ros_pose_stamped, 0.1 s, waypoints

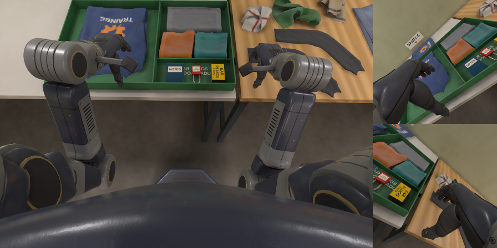R 461 -219 148, 18 -1 -98, 98 -1 18, 83, tips 15 -2 124, 21 96 126, 4 96 125, -12 97 121, -28 97 106. L 439 180 202, 16 -1 -99, -98 10 -16, 95, tips 15 8 124, 21 -102 125, 4 -101 125, -13 -102 122, -28 -101 104. Base. Head 0 69. Camera 92 0 632, 36 0 -93, 0 -100 0
right_pose: {position: {x: 0.4611, y: -0.2188, z: 0.1484}, orientation: {x: 0.709, y: 0.700, z: 0.060, w: 0.065}}
right_gripper: {position: 0.0834}
right_thumb: {thumb_x: 0.0147, thumb_y: -0.0023, thumb_z: 0.1243}
right_index: {index_x: 0.0213, index_y: 0.0962, index_z: 0.1256}
right_middle: {middle_x: 0.0041, middle_y: 0.0961, middle_z: 0.1253}
right_ring: {ring_x: -0.0123, ring_y: 0.0966, ring_z: 0.1214}
right_little: {little_x: -0.0278, little_y: 0.0966, little_z: 0.1063}
left_pose: {position: {x: 0.4386, y: 0.1799, z: 0.2021}, orientation: {x: -0.669, y: 0.739, z: -0.059, w: 0.057}}
left_gripper: {position: 0.0950}
left_thumb: {thumb_x: 0.0147, thumb_y: 0.0083, thumb_z: 0.1241}
left_index: {index_x: 0.0210, index_y: -0.1020, index_z: 0.1255}
left_middle: {middle_x: 0.0038, middle_y: -0.1014, middle_z: 0.1253}
left_ring: {ring_x: -0.0126, ring_y: -0.1017, ring_z: 0.1220}
left_little: {little_x: -0.0279, little_y: -0.1012, little_z: 0.1040}
base: {forward: 0.0000, left: 0.0000, turn_left: 0.000}
head: {pan: -0.001, tilt: 1.199}

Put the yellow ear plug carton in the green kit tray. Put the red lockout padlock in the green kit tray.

right_pose: {position: {x: 0.4609, y: -0.2187, z: 0.1486}, orientation: {x: 0.709, y: 0.700, z: 0.061, w: 0.064}}
right_gripper: {position: 0.0833}
right_thumb: {thumb_x: 0.0145, thumb_y: -0.0023, thumb_z: 0.1243}
right_index: {index_x: 0.0212, index_y: 0.0954, index_z: 0.1256}
right_middle: {middle_x: 0.0043, middle_y: 0.0959, middle_z: 0.1258}
right_ring: {ring_x: -0.0122, ring_y: 0.0967, ring_z: 0.1214}
right_little: {little_x: -0.0275, little_y: 0.0975, little_z: 0.1054}
left_pose: {position: {x: 0.4388, y: 0.1799, z: 0.2019}, orientation: {x: -0.667, y: 0.740, z: -0.059, w: 0.057}}
left_gripper: {position: 0.0949}
left_thumb: {thumb_x: 0.0148, thumb_y: 0.0080, thumb_z: 0.1245}
left_index: {index_x: 0.0210, index_y: -0.1011, index_z: 0.1256}
left_middle: {middle_x: 0.0038, middle_y: -0.1016, middle_z: 0.1253}
left_ring: {ring_x: -0.0125, ring_y: -0.1019, ring_z: 0.1220}
left_little: {little_x: -0.0277, little_y: -0.1008, little_z: 0.1043}
base: {forward: -0.1183, left: -0.0002, turn_left: 0.002}
head: {pan: 0.002, tilt: 1.197}
